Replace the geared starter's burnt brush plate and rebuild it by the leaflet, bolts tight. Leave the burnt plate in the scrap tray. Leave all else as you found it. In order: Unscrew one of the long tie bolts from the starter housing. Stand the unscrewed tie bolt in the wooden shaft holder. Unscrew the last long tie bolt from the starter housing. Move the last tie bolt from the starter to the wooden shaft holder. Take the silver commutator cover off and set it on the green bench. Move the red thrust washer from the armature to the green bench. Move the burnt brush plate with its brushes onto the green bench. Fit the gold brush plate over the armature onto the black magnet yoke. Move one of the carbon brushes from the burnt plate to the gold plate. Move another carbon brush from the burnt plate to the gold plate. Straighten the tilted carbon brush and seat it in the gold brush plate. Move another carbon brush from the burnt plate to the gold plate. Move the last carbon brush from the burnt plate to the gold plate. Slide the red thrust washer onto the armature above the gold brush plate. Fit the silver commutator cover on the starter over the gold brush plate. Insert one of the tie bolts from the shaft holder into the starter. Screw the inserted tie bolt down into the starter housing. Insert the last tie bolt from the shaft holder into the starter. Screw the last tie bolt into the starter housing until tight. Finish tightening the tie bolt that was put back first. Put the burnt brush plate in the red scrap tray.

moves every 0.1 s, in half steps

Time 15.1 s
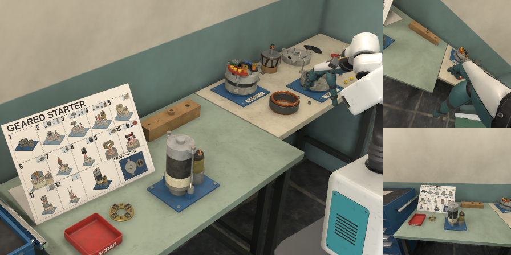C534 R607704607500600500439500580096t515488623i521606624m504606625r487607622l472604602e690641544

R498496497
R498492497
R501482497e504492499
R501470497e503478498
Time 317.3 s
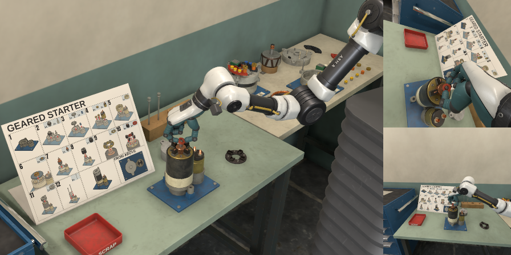C534 R500729569500600500400500493008t517527607i519557608m506543568r490542560l478540555e595708596

R504484499
R503480501
R502482499
R502488499
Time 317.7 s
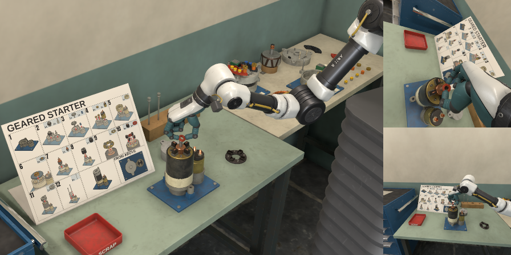C534 R500726569500600500400500493008t517527607i519557608m506543568r490542560l478540555e595707596

R502492499
hold
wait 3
R503500501
R503502501
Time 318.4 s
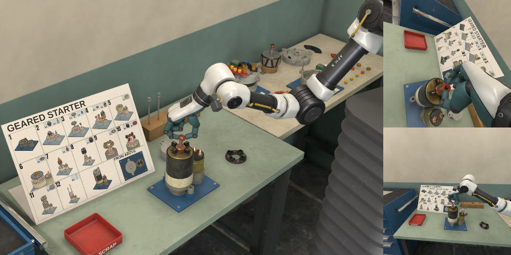C534 R500726570500600500400500493008t517527607i519557608m506543568r490542560l478540555e594707596

R504504499
R504504499
R503504498
R502502499
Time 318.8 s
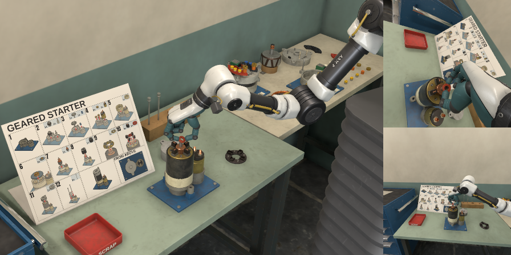C534 R500728569500600500400500493008t517527607i519557608m506543568r490542560l478540555e595708596

R502502499
R503504501
R503508501
R503508501
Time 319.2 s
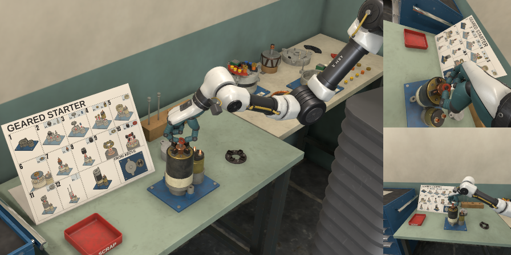C534 R500729570500600500400500493008t517527607i519557607m506543568r490542560l478540555e595708596

R504510499
R503494498
hold
R502494499
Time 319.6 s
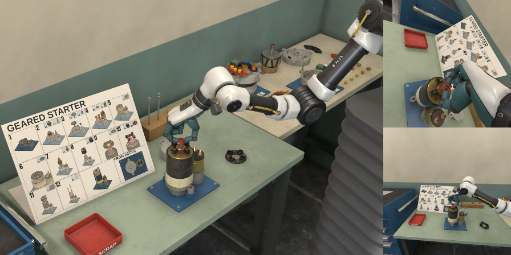C534 R500729570500600500400500493008t517527607i519557608m506543568r490542560l478540555e595708596

hold
hold
hold
R504490499
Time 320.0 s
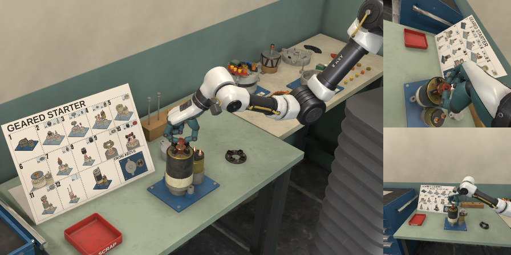C534 R500729570500600500400500493008t517527607i519557608m506543568r490542560l478540555e595708596

R504484499
R503480498
R502482499
R502486499
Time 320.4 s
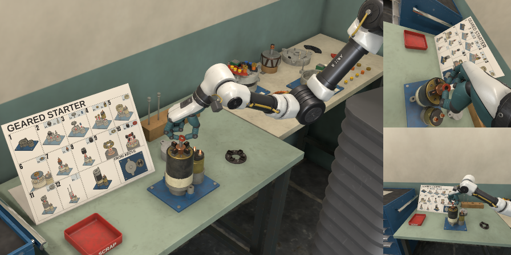C534 R500726570500600500400500493008t517527607i519557608m506543568r490542560l478540555e595707596

hold
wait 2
R503498501
R503500501
R503502501
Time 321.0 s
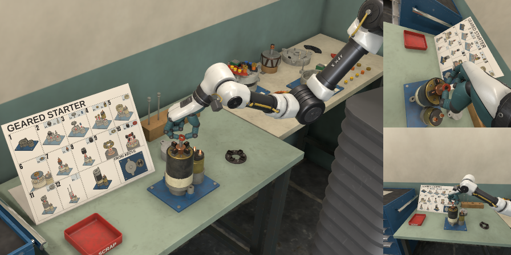C534 R500726570500600500400500493008t517527607i519557608m506543568r490542560l478540555e594707596

R503504498
R503504498
R503504498
R503502501
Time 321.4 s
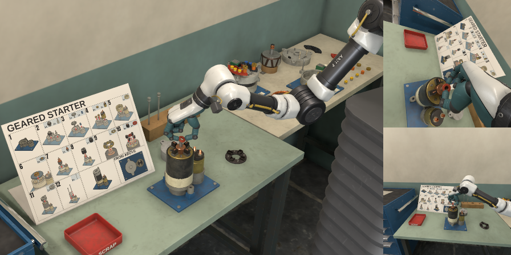C534 R500727570500600500400500493008t517527607i519557608m506543568r490542560l478540555e595708596

R503502501
R503504501
R502506499
R503508498
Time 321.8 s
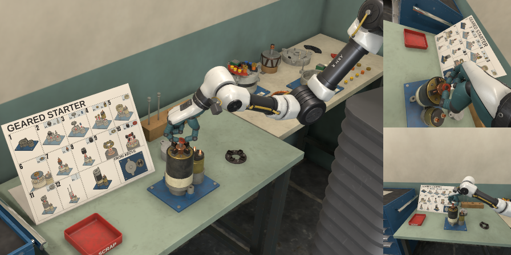C534 R500729570500600500400500493008t517527607i519557607m506543568r490542560l478540555e595708596

R502496499
R504494499
hold
hold
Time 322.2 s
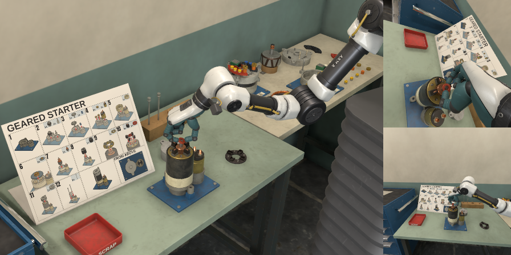C534 R500729570500600500400500493008t517527607i519557608m506543568r490542560l478540555e595708596

hold
hold
R502490499
R502486499
R503482501
